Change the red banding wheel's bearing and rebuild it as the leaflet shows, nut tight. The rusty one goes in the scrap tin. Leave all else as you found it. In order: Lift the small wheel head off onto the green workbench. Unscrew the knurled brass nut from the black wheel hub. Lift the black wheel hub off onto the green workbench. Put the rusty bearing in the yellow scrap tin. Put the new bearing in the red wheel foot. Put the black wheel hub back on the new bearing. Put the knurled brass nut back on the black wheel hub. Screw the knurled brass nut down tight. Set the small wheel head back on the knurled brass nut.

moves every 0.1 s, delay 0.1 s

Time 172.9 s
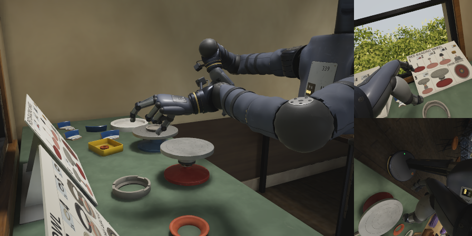C514 R534552504468574441585550516076t515502624i523592625m506592625r490540566l479539560e567520589 L478552443435574516573556538075t515499624i524409625m506409625r490459566l479460560e554532368

hold
hold
hold
hold
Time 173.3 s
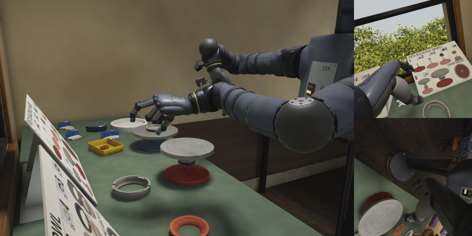C514 R534552503468574441585550517076t515502624i523592625m506592625r490540566l479539560e567520589 L478552443435574516573556538075t515499624i524409625m506409625r490459566l479460560e554532368

hold
hold
hold
hold
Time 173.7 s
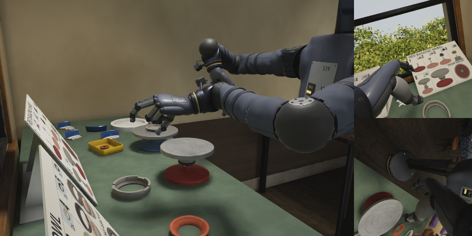C514 R534552503468574441585550517076t515502624i523592625m506592625r490540566l479539560e567520589 L478552443435574516573556538075t515499624i524409625m506409625r490459566l479460560e554532368

hold
hold
hold
hold
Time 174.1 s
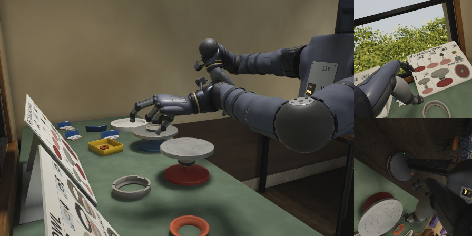C514 R534552503468574441585550517076t515502624i523592625m506592625r490540566l479539560e567520589 L478552443435574516573556538075t515499624i524409625m506409625r490459566l479460560e554532368

done
